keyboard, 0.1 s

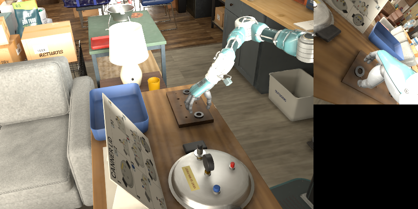R 144 767 1067, 0 100 0, -98 0 -21, 66, tips 15 6 125, 24 87 126, 6 87 126, -10 41 65, -21 39 59. Base. Camera 829, -3 57 82, 100 6 0

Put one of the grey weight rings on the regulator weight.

> a1 f1 thumb 0 -1 0 index 0 2 0
